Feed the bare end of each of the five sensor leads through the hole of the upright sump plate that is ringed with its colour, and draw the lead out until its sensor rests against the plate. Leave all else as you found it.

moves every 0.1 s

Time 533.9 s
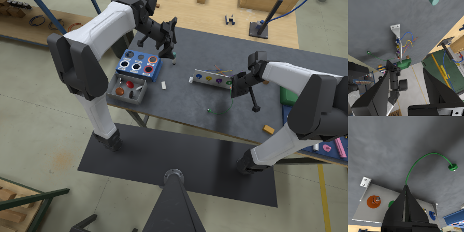C568 R576653342480594526403486478001 L498611380578562504515475596075

hold
hold
hold
hold
R501499508500500500500
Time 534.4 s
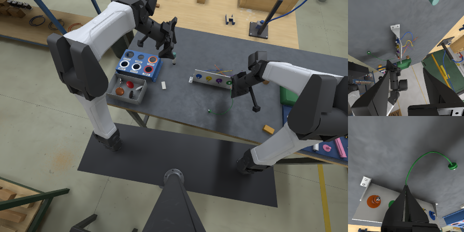C568 R576653342480594526403486478001 L498611380578562504515475596075

R502504514
R503507518499500500500
R503509516
R503508512
R503505508
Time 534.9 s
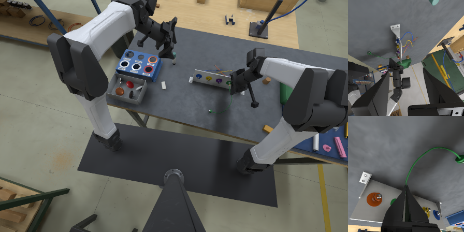C568 R577654348480594526403486478001 L498611380578562504515475596075

R502503505
hold
hold
hold
hold
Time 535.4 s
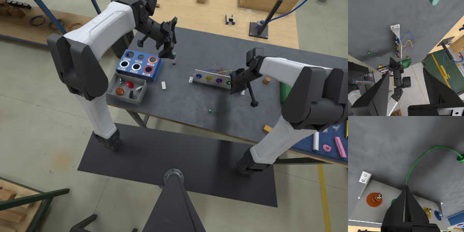C568 R577655349480595526403486479001 L498611380578562504515475596075

hold
hold
hold
hold
hold
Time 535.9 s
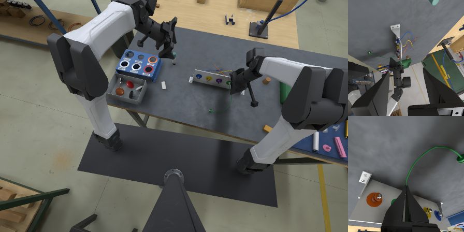C568 R577655349480595526403486479001 L498611380578562504515475596075

R502505503
R502508504500501499500
R502507504
hold
R502503502
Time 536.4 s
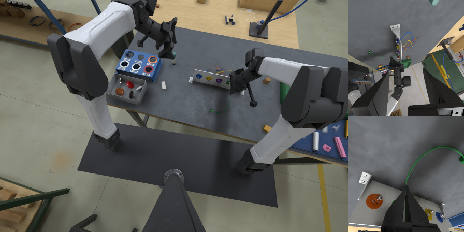C568 R577656349481595526403486479001 L498611380578562504515475596075

hold
hold
hold
hold
R501501505501500499500
R501499508503500500500
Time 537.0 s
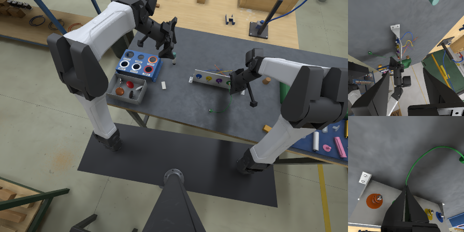C568 R577656349481595526403486479001 L498611380578562504515475596075

R502499510504501500500
R500499511505500500500
R500499509
hold
R501500503
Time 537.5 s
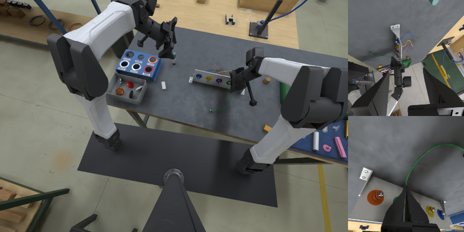C568 R578656352481594530403487478001 L498611380578562504515475596075

hold
R500500504
R501502505502501499500
R501504508
R503504510503501499500
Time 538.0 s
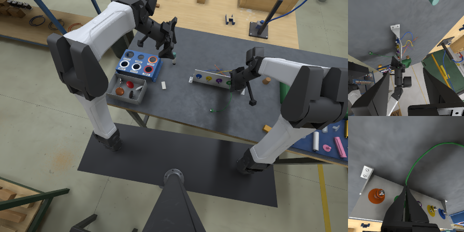C568 R578656354482593532403489478001 L498611380578562504515475596075

R502504509503501499500
R501503508
hold
R500504502500500500500
R500503502
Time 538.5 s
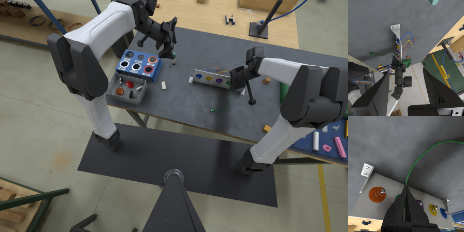C568 R578656355482592534403489478001 L498611380578562504515475596075

hold
hold
R499500506505507501500
R498497509510513501500
R498496509513518501500
R497495509514518501500
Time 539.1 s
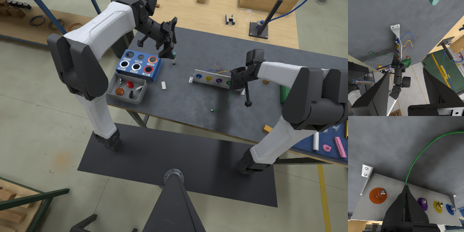C568 R578657357486589544401489491001 L498611380578562504515475596075

R496494513516518501500
R497494514516517500500
R499494513516517499500
R500495510515517498500
R500493509515517498500
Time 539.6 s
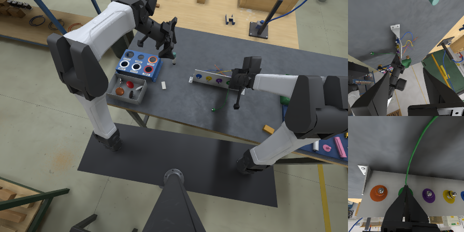C568 R577656362501577564402489515001 L498611380578562504515475596075

R501492509513517497500
R501492507510512498500
hold
hold
R500495501
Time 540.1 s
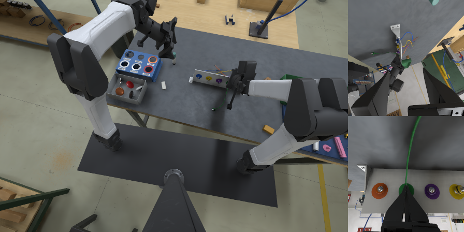C568 R577656365513569571405489529001 L498611380578562504515475596075

hold
hold
R499496498501501500513
R498497495499501500515
R498497494
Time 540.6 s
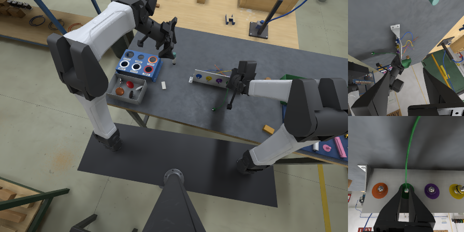C568 R577655364514569571405489529015 L498611380578562504515475596075

R498496492499501501504
R499493486500501503500
R502490478501500505500
R509490474502500510500
R517492476503501514500
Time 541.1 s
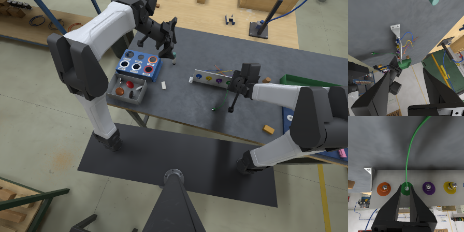C568 R578653358509570571406483528019 L498611380578562504515475596075

R516495483503501512500
hold
hold
hold
R499476502498501501507
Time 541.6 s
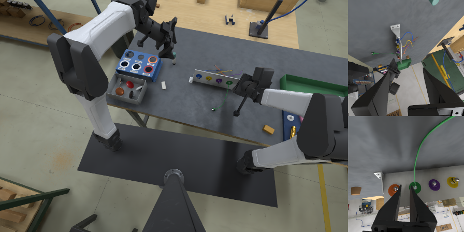C568 R582652354503569572408474529019 L498611380578562504515475596075

R499458505493502501510
R500454513488503501500
R500465519485503501500
R498481522481503502500
R499493522478504502500
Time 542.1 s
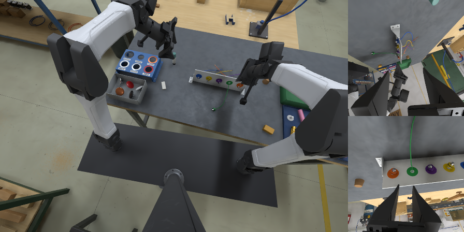C568 R582638359504583556409479537029 L498611380578562504515475596075

R499500522477504503500
R499503522477504503500
R499506523478504504500
R499510521479505505500
R500520517481505505500
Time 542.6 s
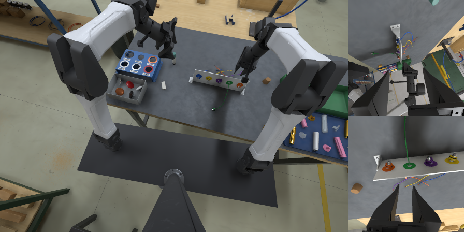C568 R582638370502597526413489548029 L498611380578562504515475596075

R500529513485504505500
R501537507489503504500
R502538503493502503500
R501534500
R500530500
